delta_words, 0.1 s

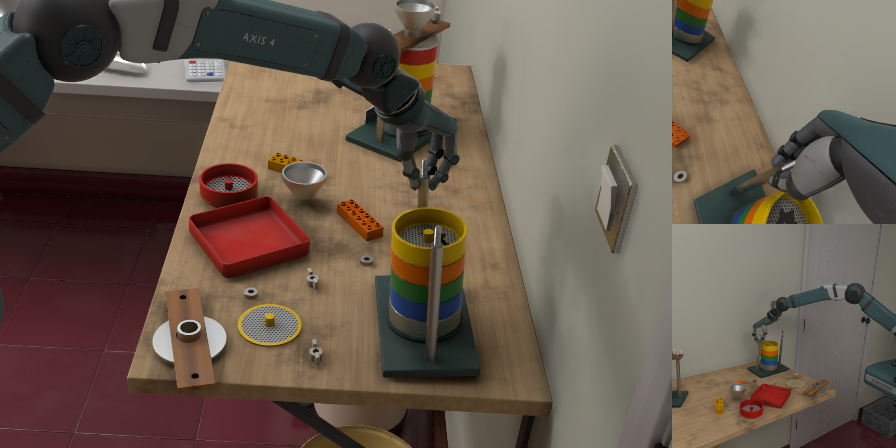R 150 616 1047, 1 100 0, 86 0 51, 6, tips 13 37 124, 20 56 125, 4 59 126. Base. Camera 815, 3 55 83, 100 -5 0

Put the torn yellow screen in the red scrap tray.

R right 1 down 2 away 2 tipaway 0 close 6t504517494i499486493m501485493 B500500500
